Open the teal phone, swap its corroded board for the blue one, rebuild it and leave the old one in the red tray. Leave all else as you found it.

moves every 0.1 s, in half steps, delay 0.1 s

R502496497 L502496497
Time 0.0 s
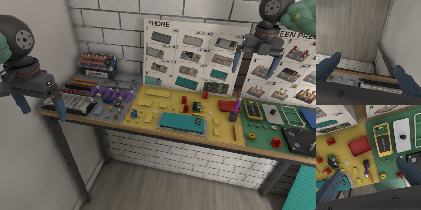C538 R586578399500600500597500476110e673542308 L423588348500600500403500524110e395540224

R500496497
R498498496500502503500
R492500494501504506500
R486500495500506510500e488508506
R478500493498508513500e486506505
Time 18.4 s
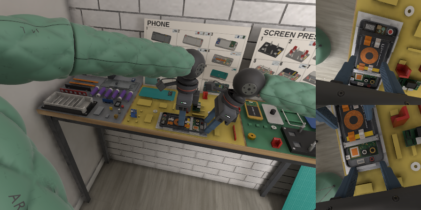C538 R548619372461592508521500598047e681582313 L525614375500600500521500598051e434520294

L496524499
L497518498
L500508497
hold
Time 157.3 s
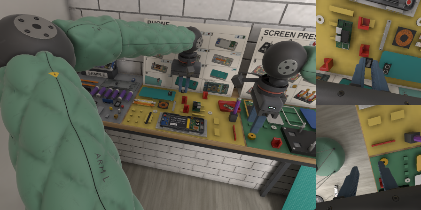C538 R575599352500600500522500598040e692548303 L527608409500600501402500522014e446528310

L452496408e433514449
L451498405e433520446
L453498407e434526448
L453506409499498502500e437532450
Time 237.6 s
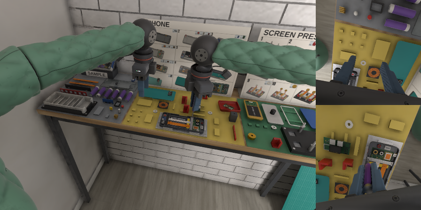C538 R536606382500600500534500406013e644547314 L489600399500600500521500598051e419544292

R502498497500392500500
R502496497500390500500e487530508
R502496497500392500500
R500494497500392500500e482528507
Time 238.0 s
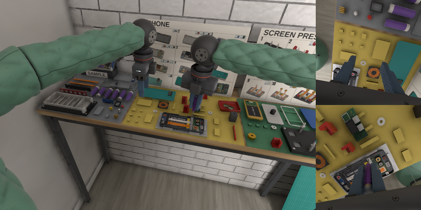C538 R536605382500600500595500470013e645553316 L489600399500600500521500598051e419544292

R501498498500390500500
R501496498500390500500e482528507
R502496497502390501500
R502496497500390500500e484524505
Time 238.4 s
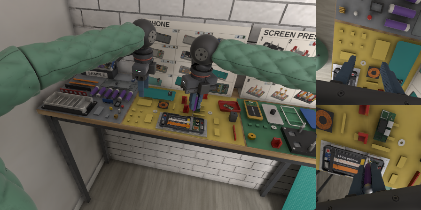C538 R536605383500600499592500539013e645556316 L489600399500600500521500598051e419544292

R502496497500390500500
R500496497500390500500e478522506
R501498498500390500500
R501496498500388500500e482520504
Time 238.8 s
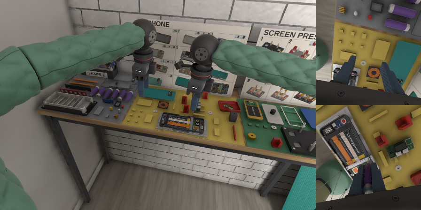C538 R536605383500600499534501594013e645559317 L489600399500600500521500598051e419544292

R502496497502390501500
R502494497502392501500e484520505
R502496497500390500500
R500494497500390500500e483518502
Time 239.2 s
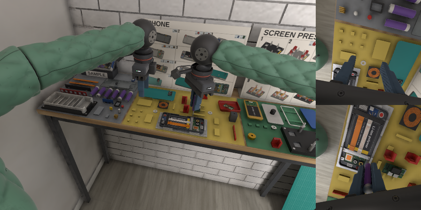C538 R536605383500600500446501584013e645563318 L489600399500600500521500598051e419544292

R500496497502390501500
R501496498502392501500e485516504
R502498497500422500500
R502496497500466500500
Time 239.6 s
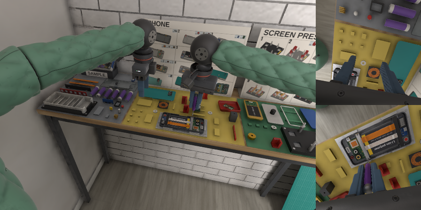C538 R536605383500600500404500528013e645564318 L489600399500600500521500598051e419544292

hold
hold
R501502498500498500500
R501508498500496500500
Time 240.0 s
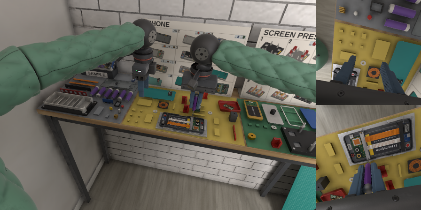C538 R536605383500600500403500524013e645564318 L489600399500600500521500598051e419544292

R501508498
R501504498
hold
hold
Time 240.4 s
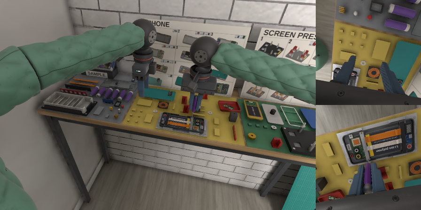C538 R536607383500600500403500522013e645566318 L489600399500600500521500598051e419544292

hold
R500496497
R501496496
R502496494
R504496495
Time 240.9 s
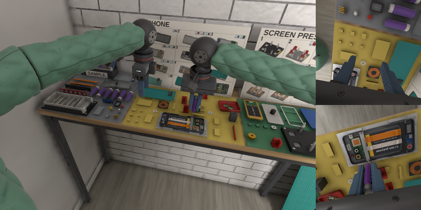C538 R536607383500600500403500523013e644566318 L489600399500600500521500598051e419544292

R504496498500498500500
hold
R500496500
hold
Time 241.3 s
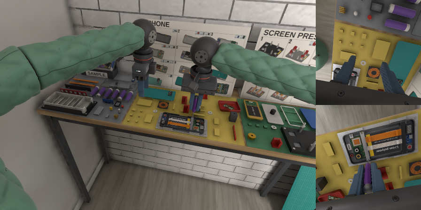C538 R536607383500600500402500522013e645566318 L489600399500600500521500598051e419544292

R501498496
R501500496
R502502497
hold
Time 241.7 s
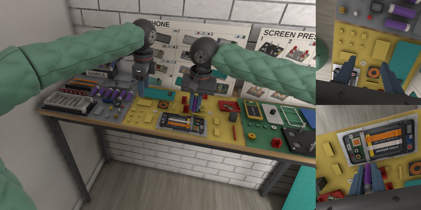C538 R536607383500600500402500522013e645566318 L489600399500600500521500598051e419544292

hold
R501504498500546500500e484504501
R501504498500592500500
R501504498500610500500e484502501
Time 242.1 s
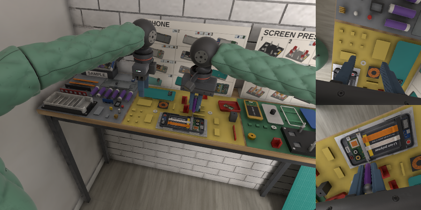C538 R536607383500600500410500543013e645565318 L489600399500600500521500598051e419544292

R502504497500610500500
R502504497500612500500e487500500
R502504497500610500500
R500504497498610499500e483500500
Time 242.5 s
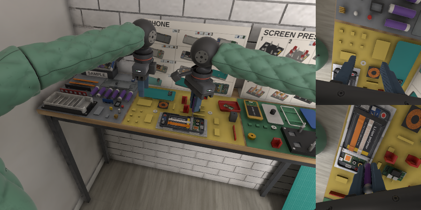C538 R536607383500600500479500598013e645563318 L489600399500600500521500598051e420544292

R500504497498610499500
R501504496500612500500e484498501
R501504496500612500500
R502504497500610500500
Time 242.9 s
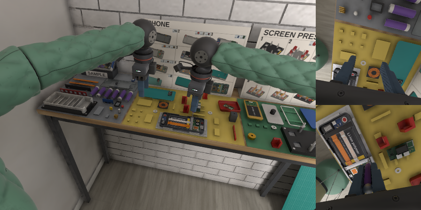C538 R536607383500600500557500582013e645560317 L489600399500600500521500598051e420544292

R500504497500612500500e482498501
R500504497500612500500
R500504497500612500500e483496500
R500504497499612502500
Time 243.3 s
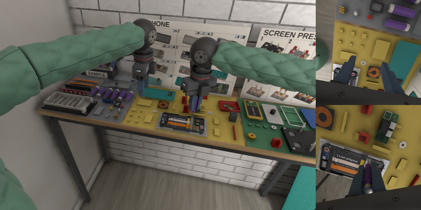C538 R536607383500600500597500524013e645558317 L489600399500600500521500598051e420544292

R500504497499610502500e486496499
R501504496502612501500
R501504496502612501500e486490499
R500504497500610500500
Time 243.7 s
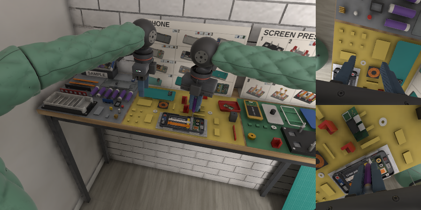C538 R536607383499600500578501438013e645553315 L489600399500600500521500598051e420544292

R500504497500612500500
R500504497500614500500e481492498
R501504498499612502500
R501504498500606500500e480492497
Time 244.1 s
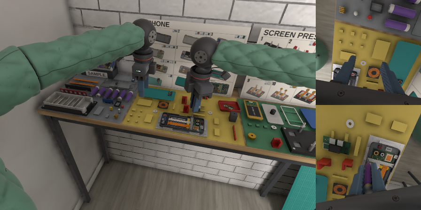C538 R536607383500600500518500402013e644550315 L489600399500600500521500598051e420544292

R500502497501570498500
R500500497503526500500
R502494497
R502488497499496502500
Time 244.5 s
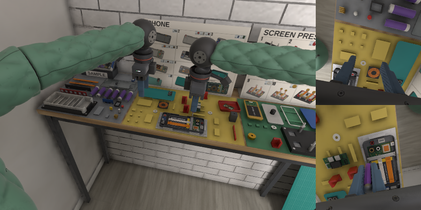C538 R536607383500600501476501403013e643546314 L489600399500600500521500598051e420544292

R502488497499460502500
R501492496500418500500e488528509
R502496497500396500500e487532510
R500496497500392500500
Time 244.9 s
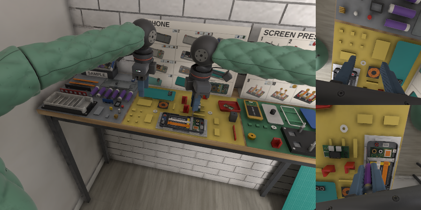C538 R536606383500600500527500404013e644549314 L489600399500600500521500598051e419544292

R501498498500392500500e486536509
R502496497500390500500
R502494497500390500500e487532508
R501496496500392500500
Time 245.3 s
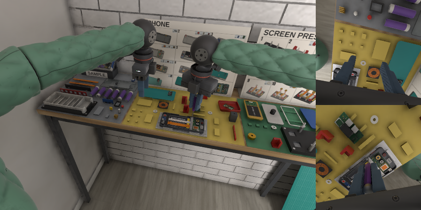C538 R536606383500600500588500453013e645554316 L489600399500600500521500598051e419544292

R501498496500390500500e485528506
R501496498500392500500
R501494498500390500500e485522504
R502498497500390500500
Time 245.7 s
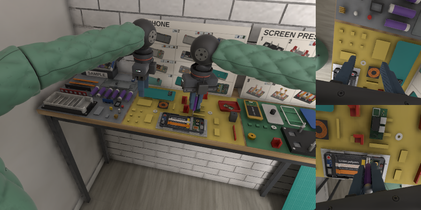C538 R536606382500600499594500533013e645557317 L489600399500600500521500598051e419544292

R502496497500392500500e484524505
R501496498500392500500
R501494498502392501500e484522505
R501496498500390500500
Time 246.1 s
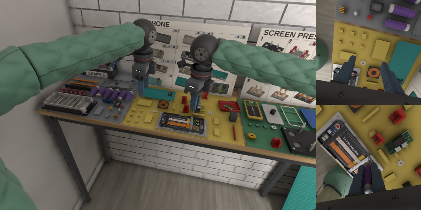C538 R536605383500600500542500591013e645560317 L489600399500600500521500598051e419544292

R502496497500390500500e482518504
R501498496500392500500
R501496498502390501500e485518504
R501496498500390500500
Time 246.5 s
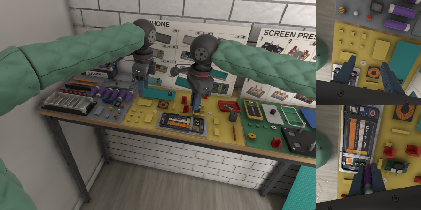C538 R536605383500600500462501593013e644563318 L489600399500600500521500598051e419544292

R501494498500390500500e483516502
R501496496500390500500
R502496497502396501500e484516505
R501498498502428501500
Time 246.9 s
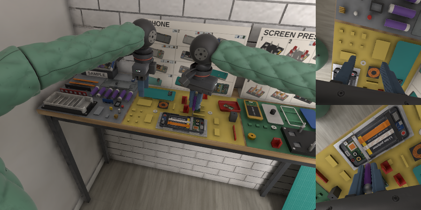C538 R536605382501600500407500537013e644564318 L489600399500600500521500598051e419544292

R501496498500468500500
hold
hold
R502502497502498501500
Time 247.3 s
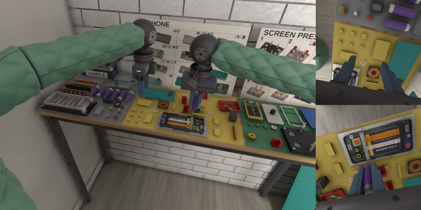C538 R536605383501600500403501524013e644565318 L489600399500600500521500598051e419544292

R502508497502496501500
R503508500
R501504498
hold
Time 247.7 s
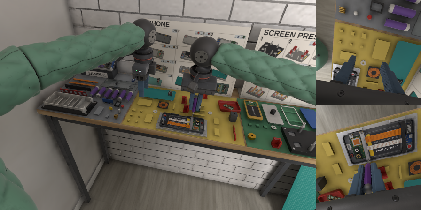C538 R536607383500600500402500522013e645566318 L489600399500600500521500598051e419544292

R501498498
R500498497
hold
R499498494
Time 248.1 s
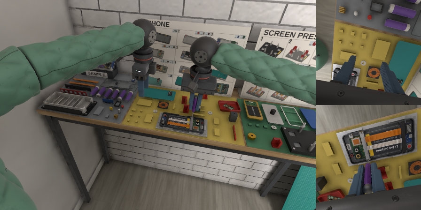C538 R536607383500600500402500522013e644566318 L489600399500600500521500598051e419544292

R502498494
R504498495
R504498498
hold
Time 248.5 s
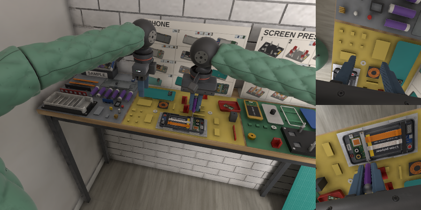C538 R536607383500600501402500522013e645566318 L489600399500600500521500598051e419544292

R501496498
hold
R500496497
R500500497
R501502496
R502502497
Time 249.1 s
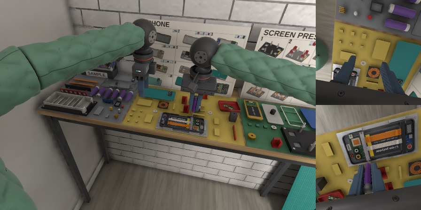C538 R536607383500600500402500522013e645566318 L489600399500600500521500598051e419544292

hold
hold
R501504498498544499500e483502500
R501504498498590499500e481470495
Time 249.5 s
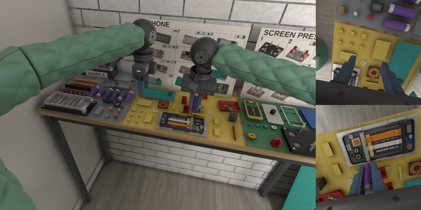C538 R536607383500600501402500522013e645566318 L489600399500600500521500598051e419544292

R501504498500610500500e485462494
R502504497501612498500
R502504497500610500500e484498501
R502504497500610500500
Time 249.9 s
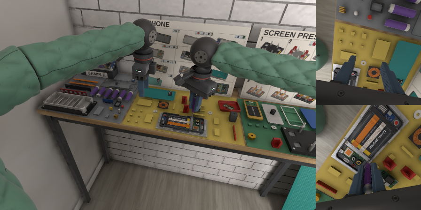C538 R536607383500600500442500582013e645559317 L489600398500600500521500598051e419544292

R502504497500610500500e482498501
R502504497500612500500
R501504498500610500500
R501504498500604500500
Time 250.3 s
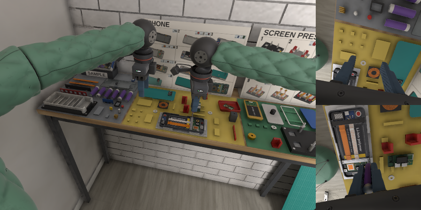C538 R536607383500600500520500598013e645556316 L489600399500600500521500598051e420544292

R500504497500602500500
R501504496500608500500
R501504496499610502500e484498501
R502504497499612502500
